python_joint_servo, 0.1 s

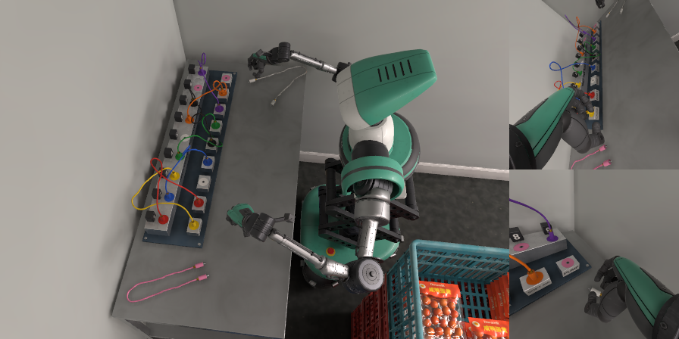R joints 13 49 17 123 29 -90 77, 512 -425 83, 38 23 -90, 51 -86 0, 11, tips 17 29 107, 17 66 107, 6 44 74, -10 40 66, -21 39 59. L joints 44 83 -10 107 108 -78 -48, 479 355 190, 23 10 -97, -43 91 -1, 11, tips 18 -28 106, 17 -66 108, 6 -44 74, -10 -40 66, -21 -39 60. Torso joints 191. Base. Camera 368 874 1412, 6 -51 -86, -100 -8 -2
right.servo_j([0.223, 0.856, 0.289, 2.143, 0.510, -1.576, 1.339])
right.gripper.move(0.011)
right.move_thumb(0.017, 0.029, 0.107)
right.move_index(0.017, 0.066, 0.107)
right.move_middle(0.006, 0.044, 0.074)
right.move_ring(-0.010, 0.040, 0.066)
right.move_little(-0.021, 0.039, 0.059)
left.servo_j([0.773, 1.450, -0.172, 1.866, 1.894, -1.362, -0.836])
left.gripper.move(0.011)
left.move_thumb(0.018, -0.028, 0.106)
left.move_index(0.017, -0.066, 0.108)
left.move_middle(0.006, -0.044, 0.074)
left.move_ring(-0.010, -0.040, 0.066)
left.move_little(-0.021, -0.039, 0.060)
torso.move(0.191)
base.move(0.000, 0.000, 0.000)

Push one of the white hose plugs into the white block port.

right.servo_j([0.147, 0.770, 0.302, 2.112, 0.375, -1.505, 1.383])
right.gripper.move(0.012)
right.move_ring(-0.010, 0.041, 0.066)
left.servo_j([0.773, 1.449, -0.173, 1.867, 1.892, -1.362, -0.836])
left.gripper.move(0.012)
left.move_index(0.017, -0.065, 0.108)
left.move_middle(0.006, -0.044, 0.075)
